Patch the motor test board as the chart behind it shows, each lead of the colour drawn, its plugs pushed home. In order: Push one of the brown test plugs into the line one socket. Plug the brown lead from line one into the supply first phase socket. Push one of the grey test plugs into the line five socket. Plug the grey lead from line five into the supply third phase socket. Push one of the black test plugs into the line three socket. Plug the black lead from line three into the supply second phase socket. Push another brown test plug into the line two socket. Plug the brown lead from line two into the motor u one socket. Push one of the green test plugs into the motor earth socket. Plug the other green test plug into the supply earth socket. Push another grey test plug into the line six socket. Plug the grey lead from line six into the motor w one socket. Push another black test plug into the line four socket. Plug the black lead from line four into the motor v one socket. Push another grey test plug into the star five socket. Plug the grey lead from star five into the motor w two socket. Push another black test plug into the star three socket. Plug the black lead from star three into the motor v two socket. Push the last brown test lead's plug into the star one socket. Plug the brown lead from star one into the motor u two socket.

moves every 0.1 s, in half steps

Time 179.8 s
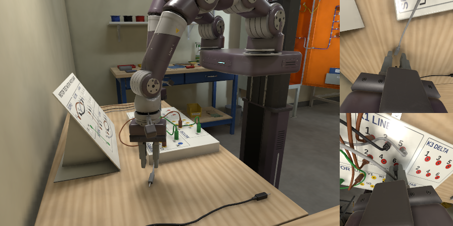C518 R478582483501600501424500565012e492457496 L479585387499600500600501497024e514472412

L499498503
hold
hold
hold
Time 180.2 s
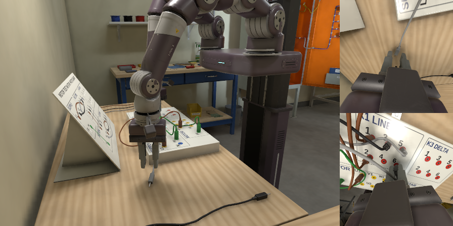C518 R478582483501600501424500565012e492457496 L478585387499600500600501497024e514472412

R502510503 L500506496498508501506
R502518503 L497516488497518499500
R502520503 L496530482499526498500
R502522503 L495538480500526500500
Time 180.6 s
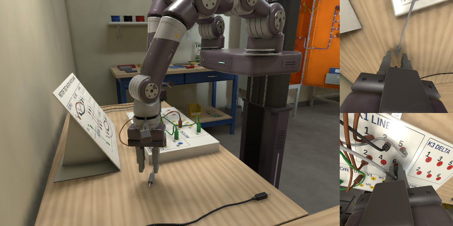C518 R478584483501600501424500565012e491459496 L478588385500600499599500486030e514477411

R502522503 L495540484500518500500
R502518503 L497536495498508501500
L497526499
L498514501
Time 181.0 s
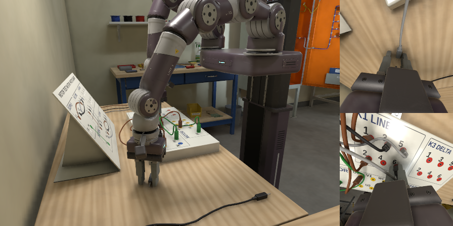C518 R478584483501600501424500565012e491459495 L477596383499600499597500477030e513486410

L500506500500500500500
hold
hold
R502508503 L498500501500500500470
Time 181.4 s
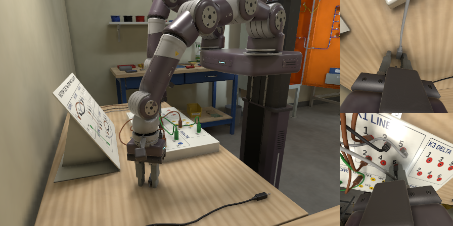C518 R478584483501600501424500565012e491459495 L477597382499600499597500477030e514487410

R502500503
R502498503
hold
hold
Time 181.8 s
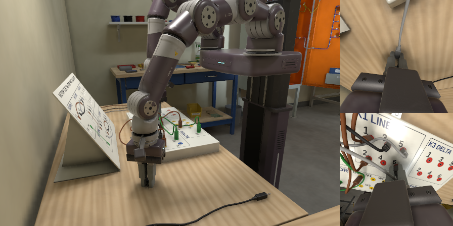C518 R478584483501600501424500565012e491459495 L477597382500600499597500477012e514486410

hold
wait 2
R502498503500500500512
hold
hold
